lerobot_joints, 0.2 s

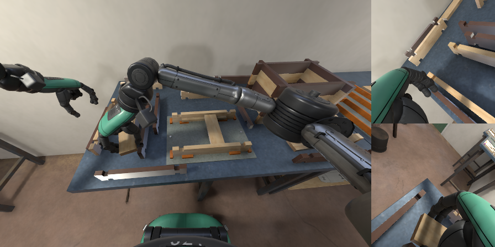R joints 84 9 -76 98 92 -70 -25, 338 178 99, 0 -1 -100, -34 94 -1, 42, tips 15 18 124, 24 74 125, 6 75 125, -10 43 56, -22 42 51. L joints 85 90 -74 113 89 -55 4, 488 371 110, 0 0 -100, -94 33 0, 59, tips 15 -10 125, 24 -83 125, 7 -83 125, -10 -40 66, -21 -40 59. Torso joints 225. Base. Head 0 41. Camera 146 6 421, 65 0 -76, 0 -100 0
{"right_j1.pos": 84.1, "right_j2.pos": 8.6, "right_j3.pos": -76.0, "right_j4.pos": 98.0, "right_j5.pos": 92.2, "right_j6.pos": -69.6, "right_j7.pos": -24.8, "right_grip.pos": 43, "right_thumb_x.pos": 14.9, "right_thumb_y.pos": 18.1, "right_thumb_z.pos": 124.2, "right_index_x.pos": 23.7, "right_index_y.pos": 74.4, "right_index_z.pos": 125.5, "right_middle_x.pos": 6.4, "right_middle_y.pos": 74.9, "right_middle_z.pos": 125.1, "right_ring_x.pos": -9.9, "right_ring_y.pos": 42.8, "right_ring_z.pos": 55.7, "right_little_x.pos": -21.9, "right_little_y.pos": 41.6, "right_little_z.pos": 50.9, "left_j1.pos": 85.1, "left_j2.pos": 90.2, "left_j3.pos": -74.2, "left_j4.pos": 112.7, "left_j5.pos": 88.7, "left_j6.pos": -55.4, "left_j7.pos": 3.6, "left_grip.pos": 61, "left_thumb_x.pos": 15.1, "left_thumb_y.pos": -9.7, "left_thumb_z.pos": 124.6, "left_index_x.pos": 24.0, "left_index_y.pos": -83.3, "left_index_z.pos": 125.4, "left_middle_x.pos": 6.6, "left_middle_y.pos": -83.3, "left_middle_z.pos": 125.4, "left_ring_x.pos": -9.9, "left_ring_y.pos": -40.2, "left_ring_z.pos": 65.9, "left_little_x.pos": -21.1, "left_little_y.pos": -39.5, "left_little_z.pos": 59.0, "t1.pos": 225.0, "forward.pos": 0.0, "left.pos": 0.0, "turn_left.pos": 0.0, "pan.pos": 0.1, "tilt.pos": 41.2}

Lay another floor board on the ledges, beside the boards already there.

{"right_j1.pos": 84.1, "right_j2.pos": 8.7, "right_j3.pos": -76.0, "right_j4.pos": 98.2, "right_j5.pos": 92.1, "right_j6.pos": -69.5, "right_j7.pos": -24.6, "right_grip.pos": 28, "right_thumb_x.pos": 17.2, "right_thumb_y.pos": 41.4, "right_thumb_z.pos": 119.1, "right_index_x.pos": 22.6, "right_index_y.pos": 62.2, "right_index_z.pos": 123.3, "right_middle_x.pos": 5.5, "right_middle_y.pos": 63.6, "right_middle_z.pos": 122.0, "right_ring_x.pos": -10.0, "right_ring_y.pos": 43.0, "right_ring_z.pos": 55.5, "right_little_x.pos": -21.6, "right_little_y.pos": 41.6, "right_little_z.pos": 50.9, "left_j1.pos": 85.2, "left_j2.pos": 90.3, "left_j3.pos": -74.2, "left_j4.pos": 112.9, "left_j5.pos": 88.6, "left_j6.pos": -55.5, "left_j7.pos": 3.7, "left_grip.pos": 61, "left_thumb_x.pos": 15.1, "left_thumb_y.pos": -10.6, "left_thumb_z.pos": 124.6, "left_index_x.pos": 24.0, "left_index_y.pos": -83.4, "left_index_z.pos": 125.4, "left_middle_x.pos": 6.6, "left_middle_y.pos": -83.5, "left_middle_z.pos": 125.4, "left_ring_x.pos": -10.0, "left_ring_y.pos": -40.2, "left_ring_z.pos": 66.0, "left_little_x.pos": -21.4, "left_little_y.pos": -39.5, "left_little_z.pos": 58.4, "t1.pos": 225.0, "forward.pos": 11.7, "left.pos": -42.1, "turn_left.pos": -5.6, "pan.pos": 0.0, "tilt.pos": 41.2}
